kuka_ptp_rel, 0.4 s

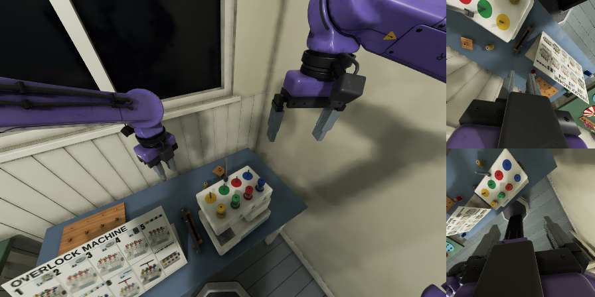R joints 152 41 69 98 7 -134 104, 389 -168 1321, 0 0 -100, 0 -100 0, 94. L joints 170 11 20 113 5 -73 -80, 430 166 1150, -1 0 -100, -82 58 0, 28. Torso joints 798. Base. Camera 133 -2 1520, 73 -2 -68, -3 -100 0

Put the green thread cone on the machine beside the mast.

R: PTP_REL {A1 -0.25, A2 -0.01, A3 -0.01, A4 -0.16, A5 -0.23, A6 0.09, A7 -0.21}
L: PTP_REL {A1 -0.22, A2 -0.16, A3 0.11, A4 -0.24, A5 0.08, A6 -0.07, A7 0.08}
SET_base({forward -37.8, left -4.0, turn_left 12.41})
